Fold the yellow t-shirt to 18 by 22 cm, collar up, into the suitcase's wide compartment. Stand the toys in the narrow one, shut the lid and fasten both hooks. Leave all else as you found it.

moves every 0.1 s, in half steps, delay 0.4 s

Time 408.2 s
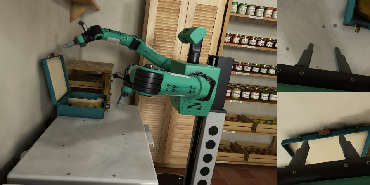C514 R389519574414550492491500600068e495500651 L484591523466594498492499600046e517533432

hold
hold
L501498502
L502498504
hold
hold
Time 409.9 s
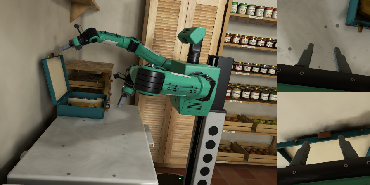C514 R382525573414550492491500600065e492505647 L484591522466594497492500600046e517532433

R475518498
R484512499
R494504501
hold
hold
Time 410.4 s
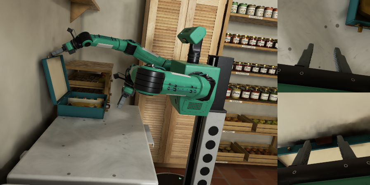C514 R372533572414550492491500600059e488510641 L484591522466594497492500600046e517532433

hold
hold
hold
R504498503
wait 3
R504498503500500500496
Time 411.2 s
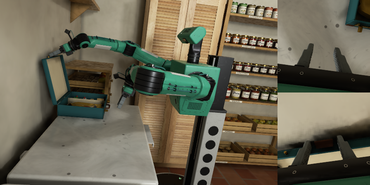C514 R369534572414550492491500600059e487512639 L484591522466594497492500600046e517532432

hold
R503498501500500500496
hold
R503498501501500502496
hold
R503498501500500500496
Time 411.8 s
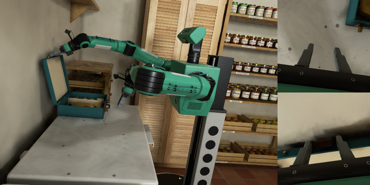C514 R369534572414550492491500600055e487512639 L484591522466594497492500600046e517532432

R503498501
R503498501500500500496
hold
R504498503500502500496
hold
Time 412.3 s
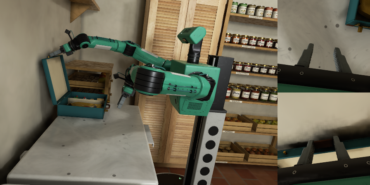C514 R369534572414550493491500600043e487512639 L484591522466594497492500600046e517532432

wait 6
R509496505
R513494505
R522492505
R529492506500500500500
R533490504e508488516
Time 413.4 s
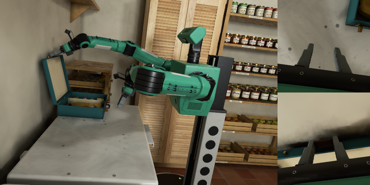C514 R370534572414550493492500600040e487512639 L484591522466594497492500600046e517532432

R534492506500500500500e509486515
R536492505
R534494506 L501498502
R534494506
R536496505
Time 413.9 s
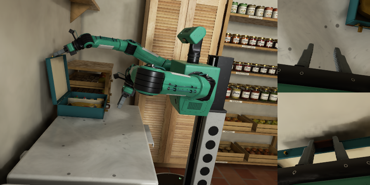C514 R376533572413549493492500600040e489509644 L484591522466594497492500600046e517532432

R536496505500500500500
R533498504
R533498504
R530500503e507492510
R524500504e505492506
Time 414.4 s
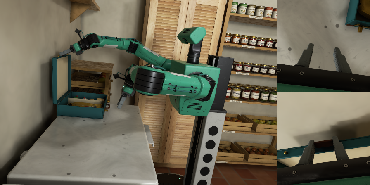C514 R386531573412548493492500600040e492506651 L484591522466594497492500600046e517532433

R517500503499500498500
hold
hold
R504500503
hold
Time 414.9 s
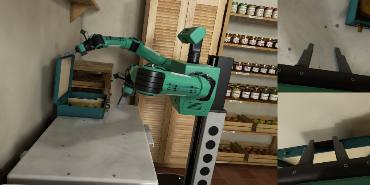C514 R392531574412547493492500600040e494504655 L484591522466594497492500600046e517532433

hold
R508500503
R517500503
R530502503
R539504504
R544506504500502500500
R546508503e509494515
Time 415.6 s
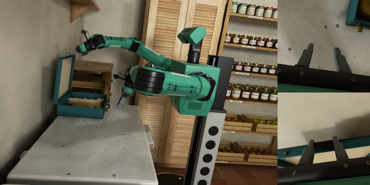C514 R394531574412547493492500600040e495504656 L484591522466594497492500600046e517532433

R546510505499500498500e511492515
R548512504
R548512504
R546514503500500500500
R544514504
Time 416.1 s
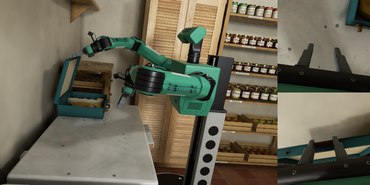C514 R404533575411546493492500600040e497503660 L484591522466594497492500600046e517532433

R544516504e505498511
R544516504500500500500e505498511
R544518504e504502509
R541518503
R537516503
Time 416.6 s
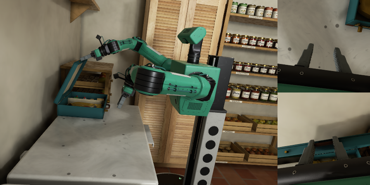C514 R416537576411545493492500600040e500503666 L484591522466594497492500600046e517532433

R528512502500500500500
R518508500
R511502499
R506500499
hold
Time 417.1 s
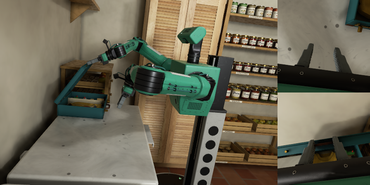C514 R427542577411544493492500600040e501503669 L484591522466594497492500600046e517532433

hold
R509502500
R516506501
R525514502
R534520502500500500500e500502500
R540526501
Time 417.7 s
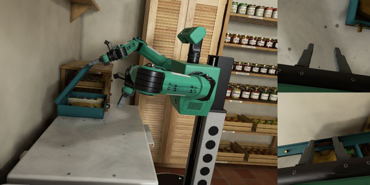C514 R428543577410544493492500600040e501504670 L484591522466594497492500600046e517532433

R543532502
R545536501500500500500
R545538501
R543542502500500500500e491514495
R540544501e490514493
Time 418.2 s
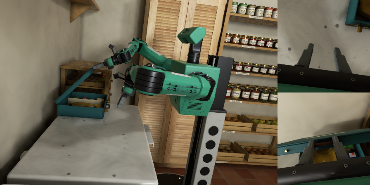C514 R436549577410543493492500600040e502504671 L484591522466594497492500600046e517532433

R538544502501500502500e486520493
R536548501e483526492
R534550502500500500500e484526490
R531550501500500500500e483526488
R529550502e482530486
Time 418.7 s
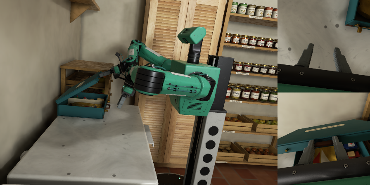C514 R447560578410542493492500600040e500508671 L484591522466594497492500600046e517532433

R527552501500500500500e481534487
R525554502e482536484
R522554501501500502500e481538483
R520554500e482538484
R516552501500500500500e484538485
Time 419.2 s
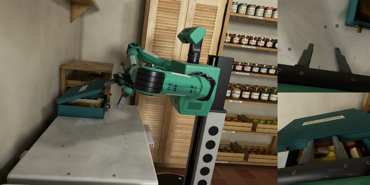C514 R455574579409541493492500600040e495515668 L484591522466594497492500600046e517532433

R513548500500500500500e486532484
R512540501500500500500
R509526500
R507518501500500500500
hold
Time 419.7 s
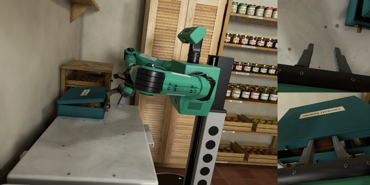C514 R460589579408539493492500600040e490526664 L484591522466594497492500600046e517532433

hold
hold
hold
R504498500
R504502500
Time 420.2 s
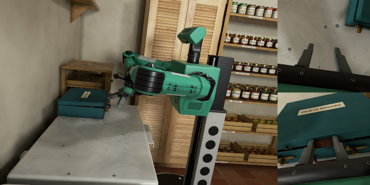C514 R461596579408538493492500600040e488531662 L484591522466594497492500600046e517532433

R504506500
R503506501
R503504501
R503504501
R503506501
R503506501
R503506501
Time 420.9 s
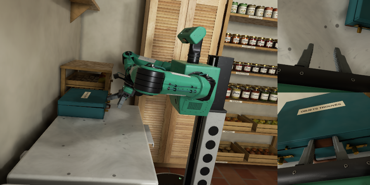C514 R461597579408538493492500600040e488532662 L484591522466594497492500600046e517532433

R503508501
R503498501
hold
hold
hold
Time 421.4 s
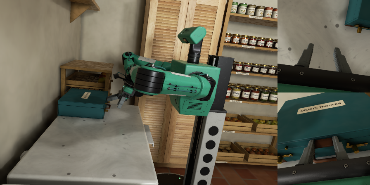C514 R461598579408538493492500600040e488534662 L484591522466594497492500600046e517532433

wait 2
L500500504504500500500
L496504511510500502497
L492510515516500501500
L488514521523500502500
L486514526528500502500
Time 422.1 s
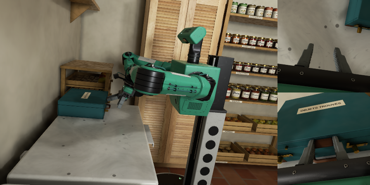C514 R461598579408538493492500600040e488534662 L484591522466594497492500600046e517532433

L487516528529500502497
L485516529530500503500
L484516527532500503497
L484514527532500503500
L484514527530500503500e518534483
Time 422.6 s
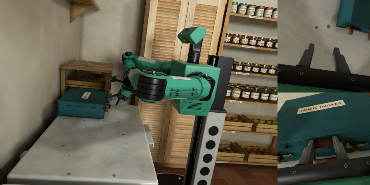C514 R461598579408538493492500600040e488534662 L481594527465593514492483598043e519538429

L484514527530500503500
L485514529530502503497
L484514527532502503500
L483512526532500503497
L487512524528500502500
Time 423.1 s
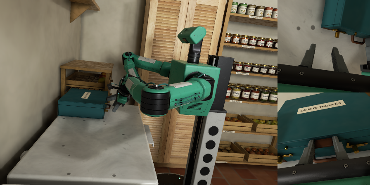C514 R461598579408538493492500600040e488534662 L476599534462584540492455589037e524549424

L489510523526500503500
L491506518519500502500
L494504511512500501500
L498502505507500501500
hold
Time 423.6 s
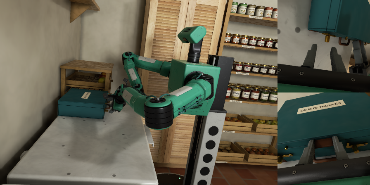C514 R461598579408538493492500600040e488533662 L471604542461568562494431572031e528560422

hold
hold
L502498504
L501502506
L500506509500500500497
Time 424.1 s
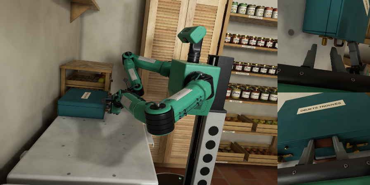C514 R461598579408538493492500600040e488533662 L469605544460560569495423564031e530564422

L498506510
L498504510
L497504508e488498508
L497506508
L497506508
L497504508
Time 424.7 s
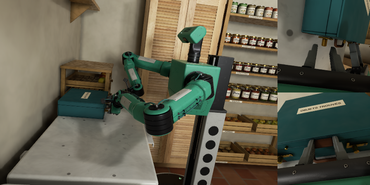C514 R461598579408538493492500600040e488533662 L468606546460560569495423564028e529565423

L500504509
L500504509
L498504510
L497506508
L497506508
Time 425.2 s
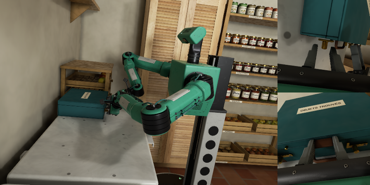C514 R461598579408538493492500600040e488534662 L467608548460560569495423564028e526566425

L499504507
L500502504
hold
hold
L503498501499500498497
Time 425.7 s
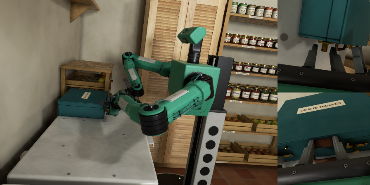C514 R461598579408538493492500600040e488534662 L466610550460560569495423564028e524568427

hold
L503498501500500500497
hold
L503498501500498500497
hold
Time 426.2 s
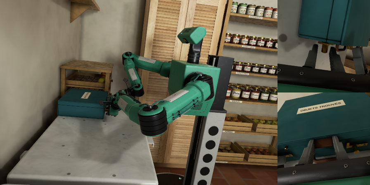C514 R461598579408538493492500600040e488534662 L466611550460561569495423564025e524568427

hold
hold
L503498501498500501500
L503496501
L503492501498502501500
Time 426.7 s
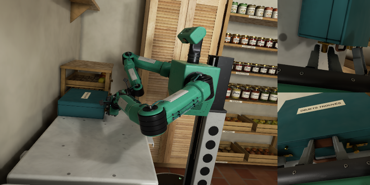C514 R461598579408538493492500600040e488534662 L466611550460561569494423564019e524568427

L501490502496502500500
L501488502494500501500
L502488504494500501500
L503486505496500500500
L503486505494500501500
L503486505494502501500
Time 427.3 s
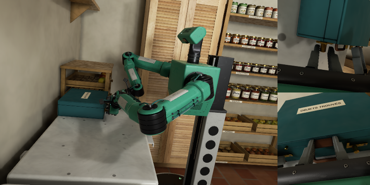C514 R461598579408538493492500600040e488534662 L466609550461563567494425566019e523567428

L503488507494502501500
L503488507493500499500
L504488509491500500500
L502488510491500500500
L502490510491500500500
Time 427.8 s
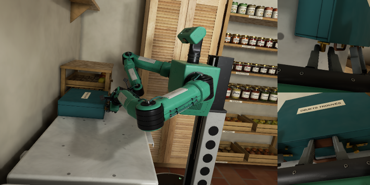C514 R461598579408538493492500600040e488534662 L466607551461566564495429570019e521564429

L502492510489500501500
L502492508489500501500e480478518
L502492510489502501500
L502494510491502500500
L502496510490500498500
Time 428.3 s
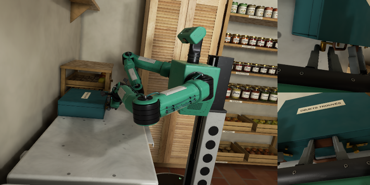C514 R461598579408538493492500600040e488534662 L466605552461572557494436576019e517561432

L501494511488500499500
L501496513489500501500
L501496511491500500500
L502498508
L501498506498500501500
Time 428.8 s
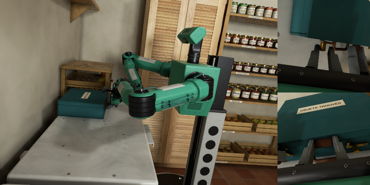C514 R461598579408538493492500600040e488534662 L466603554462578550494444583019e512556437

L502498504498500501500
hold
hold
hold
hold
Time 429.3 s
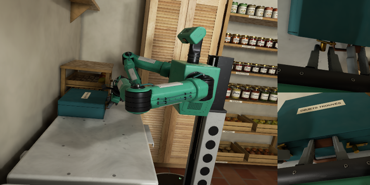C514 R461598579408538493492500600040e488534662 L466603556462581544493450586019e509553441

L502498504
hold
L502498504
L502498504
L502498504502500499500
L502500504
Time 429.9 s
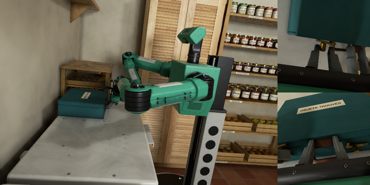C514 R461598579408538493492500600040e488534662 L466603556462581544493450587019e508553442

L502500504
hold
hold
R502498499500500500510 L503498501
R502498499500500500508 L504498498
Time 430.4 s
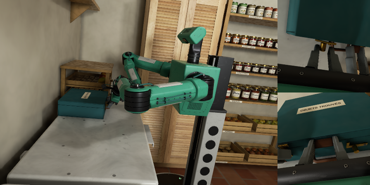C514 R461598579408538493492500600040e488534662 L466603557462581544493450586019e508553442

R509496500 L506494495
R518492500 L511486490
R529488500 L515472484
R536484501e497494495 L519464480
R535484504502500499500e499492494 L517464481
R528490507505502497496e498490492 L513468485499500498496
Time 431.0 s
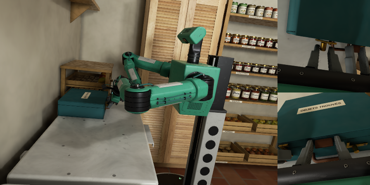C514 R462598579408539493492500600048e488534662 L466602556462581544493450586019e509553441

R514496511514504493500 L506478489496502497500
R507502514525506488497 L498484492495502498500
R503506516529506486500 L495486494495500498500
R503508516529506486497 L493486494495502498497
R504510518529508486500e494484478 L489488496495502498500
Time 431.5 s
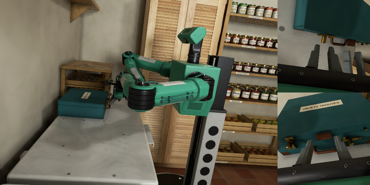C514 R470595580408540494492498600044e488532660 L470594552463582544493450586015e512549437

R504510518527508487496e495484476 L488490497496500497497
R503512516527506487500 L486492498496500495500
R502512519529506486497 L484492499494502496500
R500512520529506486500 L482492500495502498500
R500512520529506486497 L480492500495502498497e492488511
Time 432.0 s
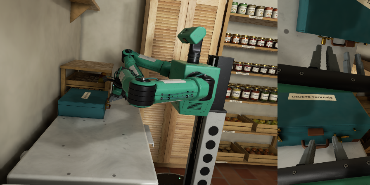C514 R470597584414550511496473596038e486528655 L468591550465584541493454589012e511545438

R500512520529506486500 L479494499496502497500e493486512
R500512520530506488496e494496472 L478496499496502497500e490492516
R500512518527506487500e494496468 L477496502495500498500e491498518
R499510516524506489500 L477498502495500498500
R496512515516504492500 L478510504
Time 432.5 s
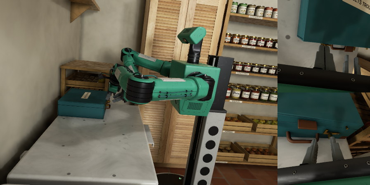C514 R470601590422554530496448585028e485526649 L462589549469587537493459591000e509542440

R492508511 L477514507
R493506508 L480514505
R495504504 L488510503
R499500503 L496506502
hold
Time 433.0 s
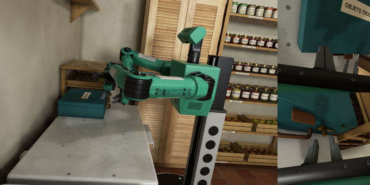C514 R469604594429553547494430571024e484525643 L455590549471589534493462592000e506541444

hold
hold
hold
hold
R501498497
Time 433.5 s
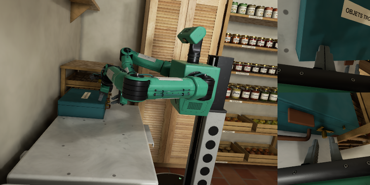C514 R468606595429553547494429571024e484526644 L452593550471589534493462592000e505543446

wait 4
L501502502
L501504502
L503506501
L503506501
L503506501
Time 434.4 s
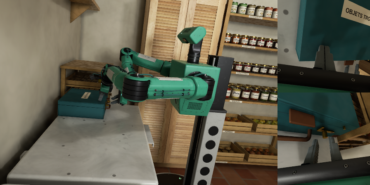C514 R468606595429553547494430571024e484526644 L452593550471589534493462592000e505543446

L503506501
L503508501
L503498501
hold
hold
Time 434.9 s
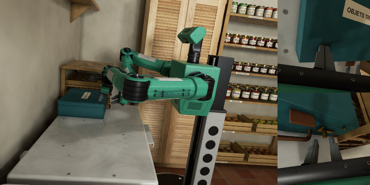C514 R468606595429553547494430571024e484526644 L452594550471589534493462592000e505544446

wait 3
L503502501
L503504501
hold
hold
R501500502
R498502505
R494504507
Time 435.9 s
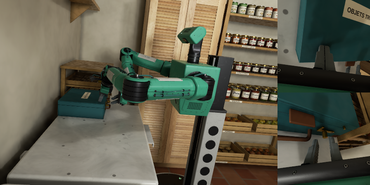C514 R468606595429553547494430571024e484526644 L452594550471589534493462592000e505544446

R494504507
R494504507
R494504507
R494504507
R493504508
R493504508
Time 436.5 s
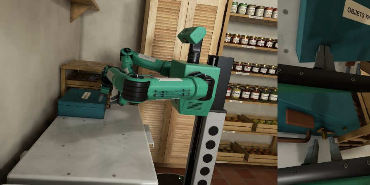C514 R466607596429553547494430571024e484526645 L452594550471589534493462592000e505544446

R494502507501500502500
R496502506
R496504506
R496502506
R499500503
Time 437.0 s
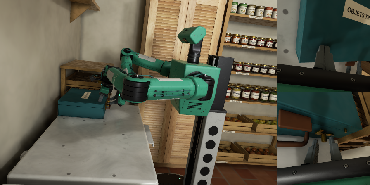C514 R464608598429553547494429571024e484527647 L452594550471589534493462592000e505544446

hold
hold
hold
R503498501
R503496501
R501492502
